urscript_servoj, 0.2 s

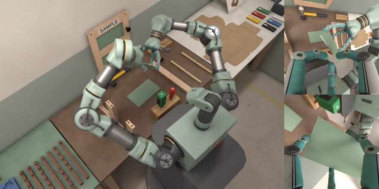R joints 113 35 -99 80 -49 98 77, 461 -62 333, -39 72 -57, -26 51 82, 131, tips 0 -71 149, 65 38 148, -65 37 147. L joints 127 29 -70 95 -94 107 -16, 414 26 470, 26 -49 -83, 39 -74 55, 26, tips 0 21 133, 18 -10 133, -18 -11 133. Torso joints 276. Base. Camera -126 426 1233, 43 -32 -84, -64 -77 -3
servoj([1.9767, 0.6152, -1.7242, 1.3925, -0.8592, 1.7124, 1.3370]) # right
rq_move(19) # right
set_thumb([0.000, -0.071, 0.149]) # right
set_index([0.065, 0.038, 0.148]) # right
set_middle([-0.065, 0.037, 0.147]) # right
servoj([2.2219, 0.5032, -1.2206, 1.6510, -1.6489, 1.8743, -0.2781]) # left
rq_move(209) # left
set_thumb([0.000, 0.021, 0.133]) # left
set_index([0.018, -0.010, 0.133]) # left
set_middle([-0.018, -0.011, 0.133]) # left
set_torso([0.276])
set_base([0.000, 0.000, 0.0000])

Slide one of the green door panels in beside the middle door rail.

servoj([1.9751, 0.6170, -1.7235, 1.3934, -0.8590, 1.7113, 1.3354]) # right
rq_move(47) # right
set_thumb([0.000, -0.067, 0.150]) # right
set_index([0.037, 0.032, 0.151]) # right
set_middle([-0.037, 0.032, 0.150]) # right
servoj([2.2238, 0.5005, -1.2201, 1.6489, -1.6485, 1.8750, -0.2766]) # left
set_base([0.000, 0.000, -0.0001])
